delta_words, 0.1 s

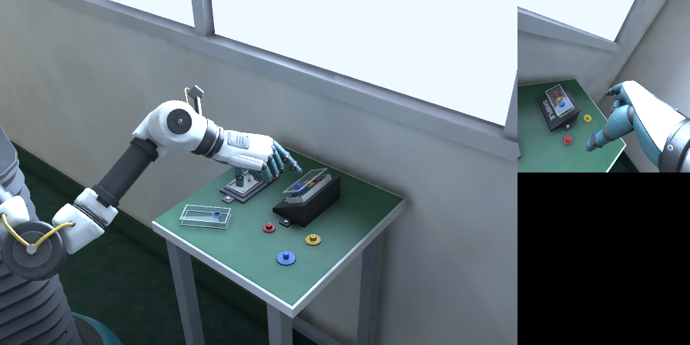R -19 677 919, 29 94 20, 96 -27 -11, 72, tips 15 -12 123, 15 105 124, 6 43 74, -10 40 66, -22 39 60. Base. Camera 1649, -3 59 81, 100 5 0

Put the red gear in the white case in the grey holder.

R left 2 down 29 away 3 tipnear 1 cw 6 tipleft 3t500500500i500500501m500500500r500500499l500500501 B500500500
